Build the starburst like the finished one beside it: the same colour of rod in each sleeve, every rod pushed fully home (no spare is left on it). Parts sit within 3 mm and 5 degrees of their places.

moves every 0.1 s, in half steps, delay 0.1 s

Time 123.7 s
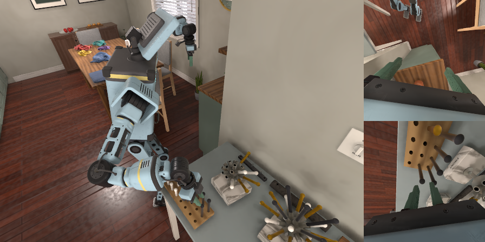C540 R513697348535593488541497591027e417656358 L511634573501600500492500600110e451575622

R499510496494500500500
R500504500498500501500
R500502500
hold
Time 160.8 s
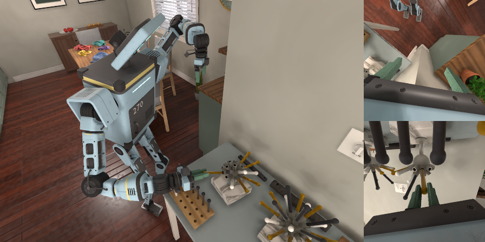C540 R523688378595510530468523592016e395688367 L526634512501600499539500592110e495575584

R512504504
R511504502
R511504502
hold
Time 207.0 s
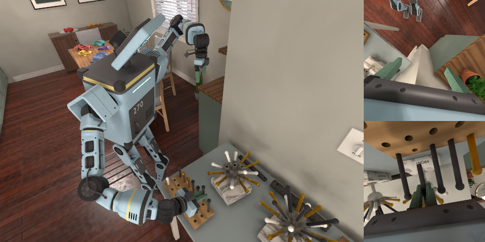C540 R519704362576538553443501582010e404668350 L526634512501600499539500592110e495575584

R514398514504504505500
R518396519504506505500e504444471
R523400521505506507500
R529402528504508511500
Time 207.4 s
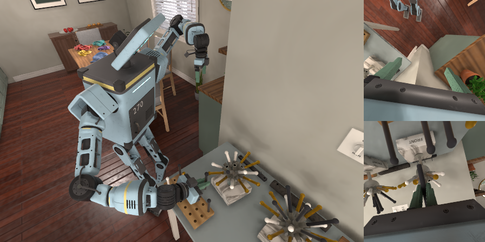C540 R522684365577539551446496584010e404660345 L526634512501600499539500592110e495575584

R537408531503512514500
R547418534502516516500
R557428539501518521500
R570450538499520526500
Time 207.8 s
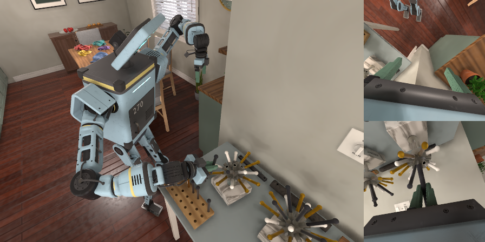C540 R531665372576547544456490589010e412649342 L526634512501600499539500592110e495575584

R579470535495522527500
R584494531493524526500
R589510527491524527500
R591526522489524528500
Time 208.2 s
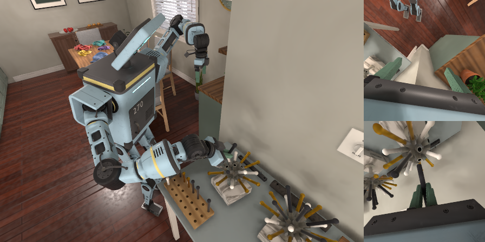C540 R549660379571564529474486595010e433641347 L526635512501600499539500592110e495575584

R592536519486524526500
R585544516487522522500
R577546512486520520500
R565546508487518517500
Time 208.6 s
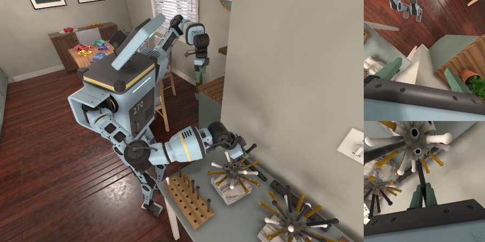C540 R570669383560579509494494600010e462635368 L526635512501600499539500592110e495575584

R549544505490514514500
R528536500493510511500
R508524499495506508500
R499512498497504503500
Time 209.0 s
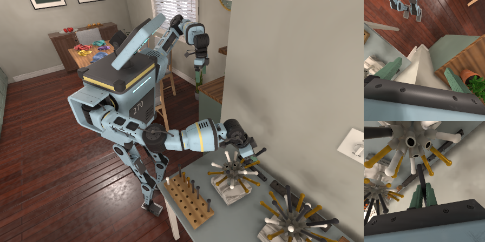C540 R577676384554584499502500600010e471633381 L526635512501600499539500592110e495575584

hold
hold
hold
hold
hold
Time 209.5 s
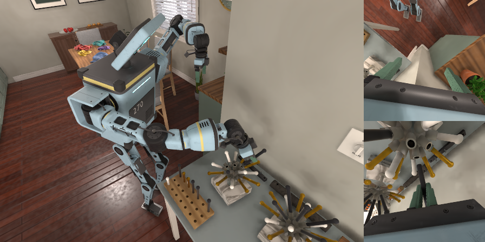C540 R577677384553585498503500600010e471633383 L526634512501600499539500592110e495575584

R495508498
R490514497
R489516498
R491512499
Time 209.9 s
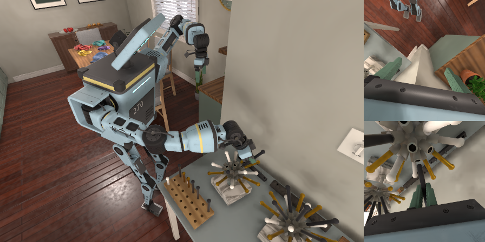C540 R576679384553585498503500600010e470634381 L526635512501600499539500592110e495575584

R492510501e496498489
R492510501e496498489
R493508498
R494510500501500502500
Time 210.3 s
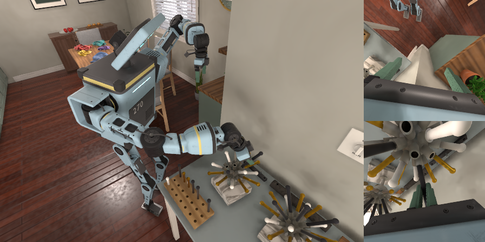C540 R574681384553585498503500600010e468635378 L526634512501600499539500592110e495575584

R496506500
hold
hold
hold
R494508500
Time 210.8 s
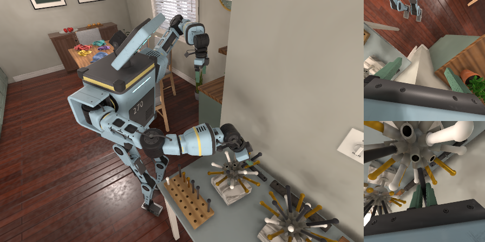C540 R574682384552585498503500600010e468636378 L526634512501600499539500592110e495575584

R487516500
R487516500
R489512500
R494508500
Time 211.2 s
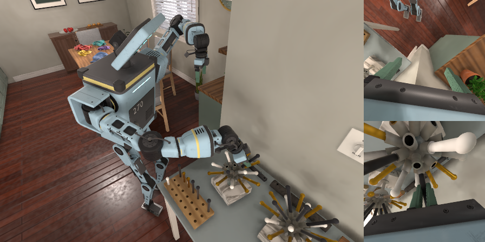C540 R571685384553585498503500600010e467637376 L526634512501600499539500592110e495575584

R494508500
hold
hold
hold
R496508500501502502514
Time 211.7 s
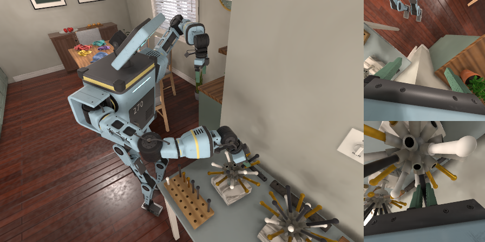C540 R571685384553585498503501600010e466638375 L526635512501600499539500592110e495575584

hold
hold
hold
R494492500
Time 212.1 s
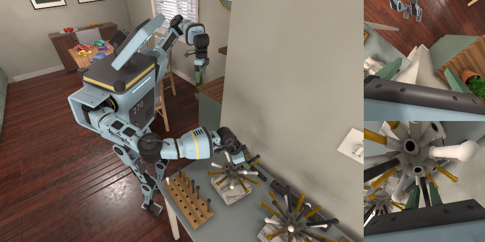C540 R571686384553585498504500600024e466638374 L526634512501600499539500592110e495575584

R484476502
R470462500502498499500
R460456500503494497500
R445466501504490492500
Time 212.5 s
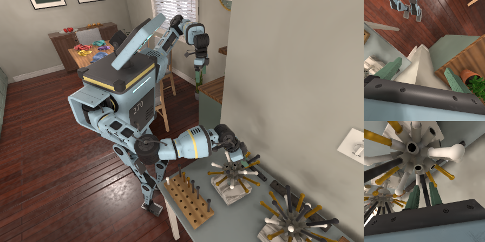C540 R567681384553585498503500600024e463637370 L526634512501600499539500592110e495575584

R430480500506486487500
R414496498508480486500
R405504497506474487500e399514428
R401510496503470490500
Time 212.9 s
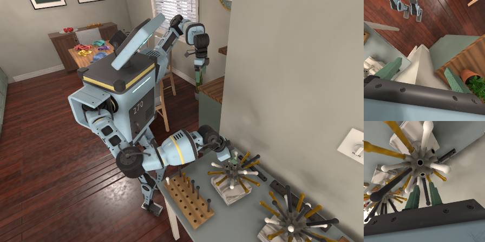C540 R552676384560580507493496600024e447639355 L526635512501600499539500592110e495575584

R396514496502468493500
R396522496499468496500
R399528492496470500500
R400534490496472501500
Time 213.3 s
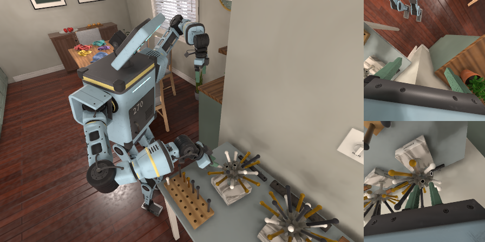C540 R530679383561576521470497595024e425641343 L526634512501600499539500592110e495575584

R402540487495474504500
R408548487494476507500
R413558489495478508500
R423568492496480506500e445494495
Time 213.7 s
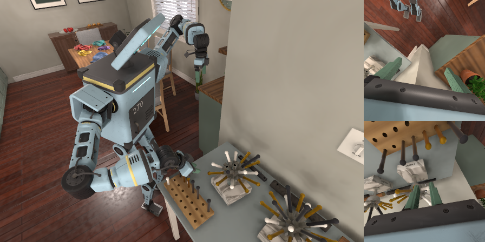C540 R508687380554579529452500588024e407640339 L526634512501600499539500592110e495575584

R437576497496484506500
R458576503498490505500
R483568506
R498552507
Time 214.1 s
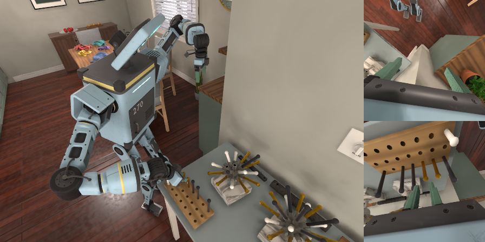C540 R494703380547582533442500582024e398641338 L526634512501600499539500592110e495575584

R505534507
R505518507
hold
hold
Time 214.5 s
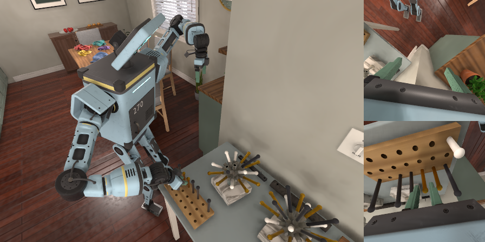C540 R495711381546582533442500581024e399645339 L526634512501600499539500592110e495575584

hold
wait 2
R510516505
R519532510498502501500
R523540515
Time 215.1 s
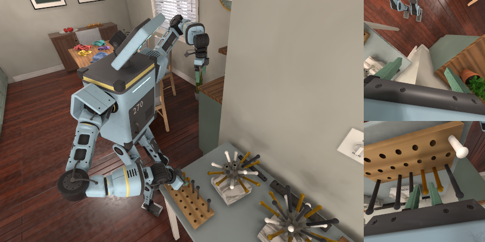C540 R496714382546582533442500581024e401646340 L525634512501600499539500592110e495575584

R523538515
R517530511
R511518507
hold
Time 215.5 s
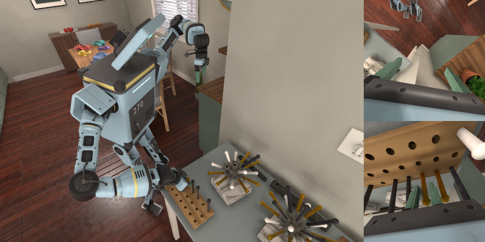C540 R500721385546582532443500582024e406651342 L526634512501600499539500592110e495575584

R501504502
hold
R500500500500500500476
hold
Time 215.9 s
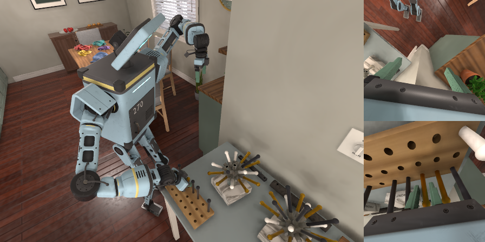C540 R501722385547582532443501582024e407652342 L526634512501600499539500592110e495575584

hold
hold
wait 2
R500482500
R500462500
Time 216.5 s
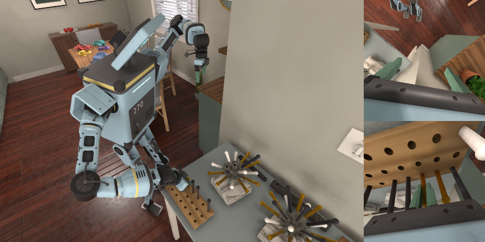C540 R501721385546583532443500582010e407651342 L526634512501600499539500592110e495575584

R501456502497500499500
R504458505492500496500
R515462518484500491500
R526462531476498487500e529496502
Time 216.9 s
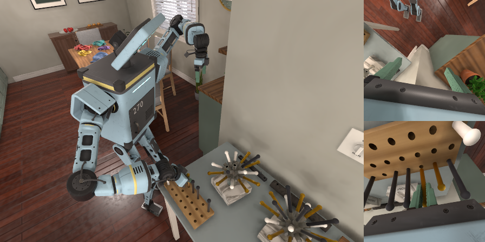C540 R501713386548583530443504582010e406649341 L526634512501600499539500592110e495575584

R537460542470498483500
R544460545468500482500
R551462547468502482500
R555462546465502481500
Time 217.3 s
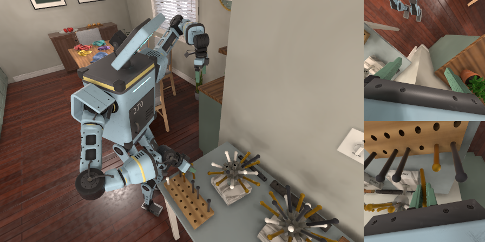C540 R508705394557581513444527578010e415650343 L526634512501600499539500592110e495575584

R556464541466502483500
R555466539466504483500
R559468538466504483500
R560472535466504483500
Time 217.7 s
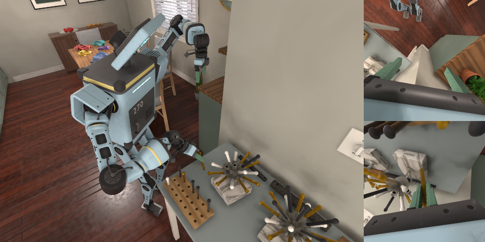C540 R521697403568573492450553569010e432654351 L526634512501600499539500592110e495575584

R559474534465506485500e580500556
R560476531465508485500
R560480531465508487500
R560486529465508492500
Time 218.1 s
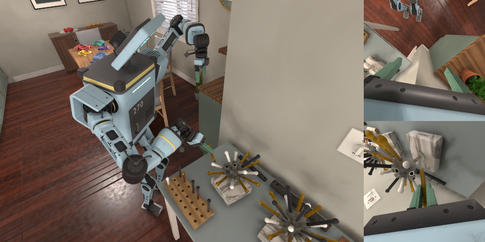C540 R534691410575560471461575553010e450655363 L526634512501600499539500592110e495575584

R556490526466510493500
R549496523467512497500
R535506515473512501500
R523512504480510503500
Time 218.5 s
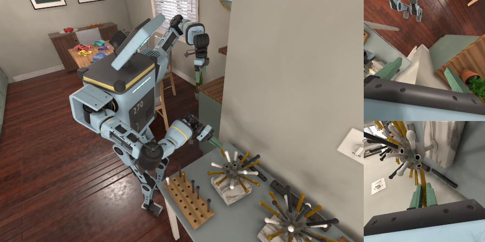C540 R547689416574546451468588535010e463655380 L526634512501600499539500592110e495575584

R514514491487506505500
R507510485
R502506489498500501500
hold
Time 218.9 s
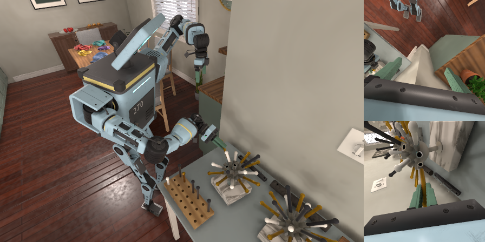C540 R550691415571542443467591526010e467655386 L526634512501600499539500592110e495575584

hold
hold
R500500500
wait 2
R502502493498502501500
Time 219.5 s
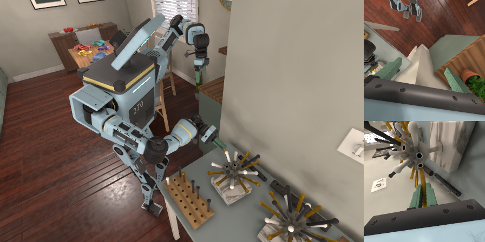C540 R550691415571542443467591526010e467655386 L526634512501600499539500592110e495575584

R501504487
R501504487
R502504489
R502504489
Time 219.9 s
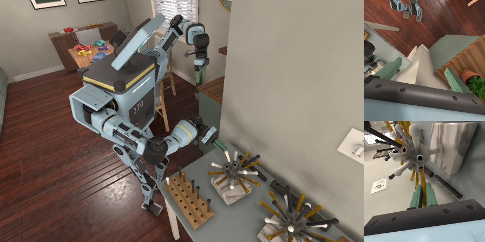C540 R551692412570541442467591526010e466655385 L526634512501600499539500592110e495575584

R504504488
R504504488e500494496
R502504489
hold
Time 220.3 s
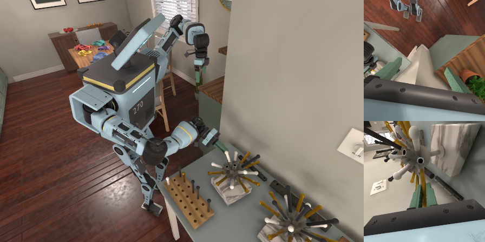C540 R552693410570541442467591526010e466655384 L526634512501600499539500592110e495575584

hold
R500500500
hold
R499500498
R501502491
R505506483
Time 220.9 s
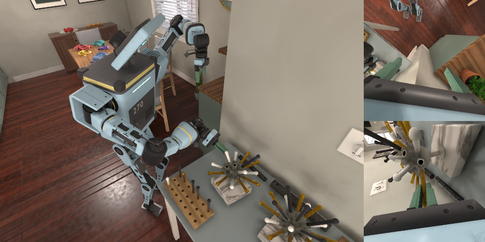C540 R552693409570541442467591526010e465655383 L526634512501600499539500592110e495575584

R504508482500502500500
R503506484
R502504489
R502502493
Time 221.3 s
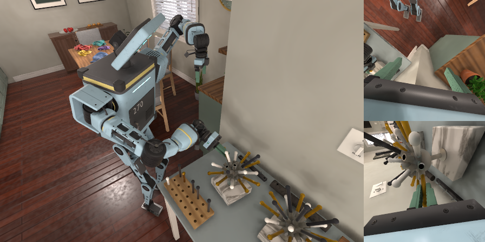C540 R552694406570541442468591526011e465655382 L526634512501600499539500592110e495575584

hold
hold
R502502493500500500513
hold
hold
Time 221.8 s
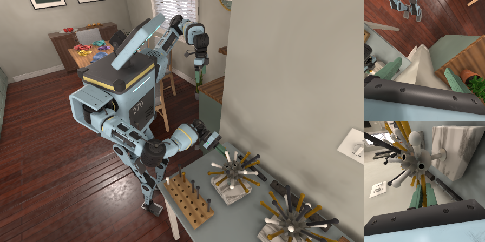C540 R552694405570541442468591526014e464655382 L526634512501600499539500592110e495575584

hold
R497498503
R486492514
R472484523
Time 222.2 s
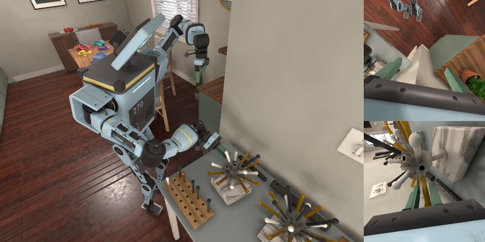C540 R552695405570541442468591526023e464655381 L526634512501600499539500592110e495575584

R459476532
R453474534503500501500
R456480518510498505500e492492479
R462488495519496510503
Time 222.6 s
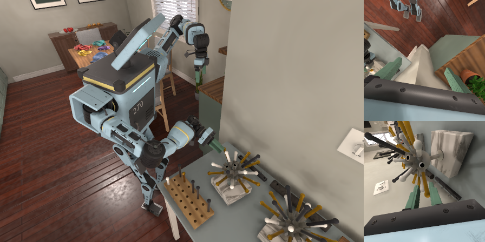C540 R544690411570542442467591527023e464655380 L526634512501600499539500592110e495575584

R460490472524496514500
R455490459528496518500
R453492453530496519500
R452494451531498521500
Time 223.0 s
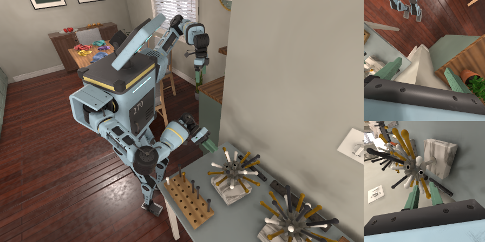C540 R535687407566558453458581540026e456653369 L526634512501600499539500592110e495575584

R451494448531500521500e439478439
R454496449529500521500
R455498446530502523500
R457504446530502523500
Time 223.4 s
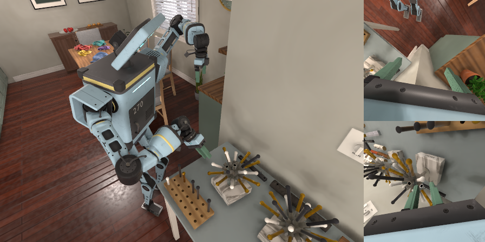C540 R525686396557576469446563557026e443649355 L526634512501600499539500592110e494575584

R461506446527504522500
R464510447528506524500
R469516443528506524500
R472522442527508522500
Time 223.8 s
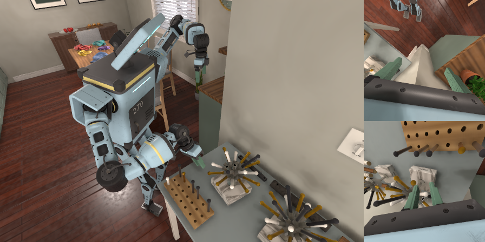C540 R515687384541590486439538570026e431646347 L526634512501600499539500592110e495575584

R477530444525508523500
R485534448525508523500
R491534459521508518500
R495530470516508513500
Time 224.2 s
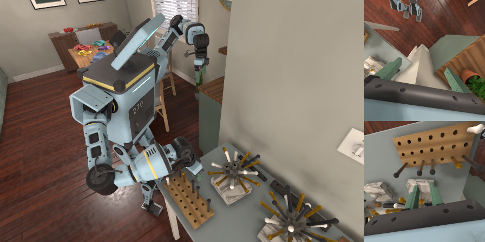C540 R510694371523597505440510579026e425646345 L526634512501600499539500592110e495575584

R498526484510506511500
R502518493507504506500
R502510499
R500502500
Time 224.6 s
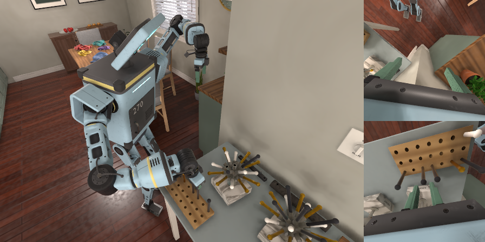C540 R510699367517598511442500582026e426648345 L526634512501600499539500592110e495575584

R500500500500500500500
hold
hold
hold
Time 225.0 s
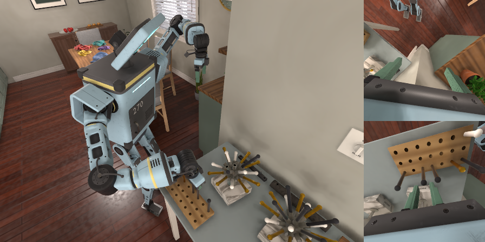C540 R510699367517598512443500582026e426648346 L526634512501600499539500592110e495575584

R502514499
R506530500499500503500
R507540502
R508538504
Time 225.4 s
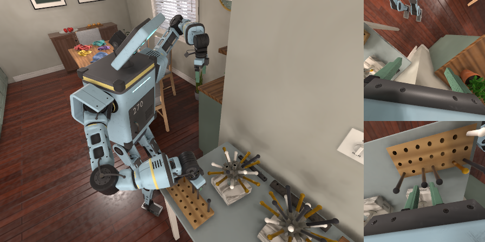C540 R511703367516598511442500582026e427649346 L526634512501600499539500592110e495575584

R506528504e505506502
R503516501e504500500
R500508500
R500502500
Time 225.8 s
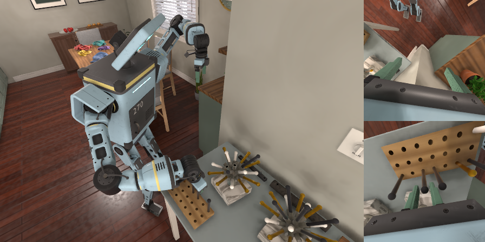C540 R512709368516598511443500582026e428651347 L526634512501600499539500592110e495575584

hold
R500500500500500500473
hold
hold
